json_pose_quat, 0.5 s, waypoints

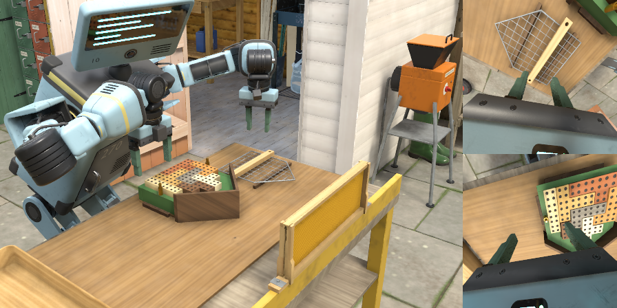R 360 -183 160, 0 0 -100, 21 98 0, 96. L 497 190 150, 0 0 -100, -99 -13 0, 46. Base. Camera 1091 -1177 754, -41 81 -42, 90 45 -1
{"right": {"position": [0.360, -0.183, 0.160], "rotation": [0.001, 0.103, 0.995, 0.001], "gripper": 0.096}, "left": {"position": [0.497, 0.190, 0.150], "rotation": [0.000, 0.750, -0.661, -0.002], "gripper": 0.046}, "base": [0.000, 0.000, 0.000]}

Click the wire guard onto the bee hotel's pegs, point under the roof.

{"right": {"position": [0.338, -0.321, 0.159], "rotation": [0.001, 0.103, 0.995, -0.001]}, "left": {"position": [0.491, 0.167, 0.079], "rotation": [0.000, 0.630, -0.776, 0.001]}}
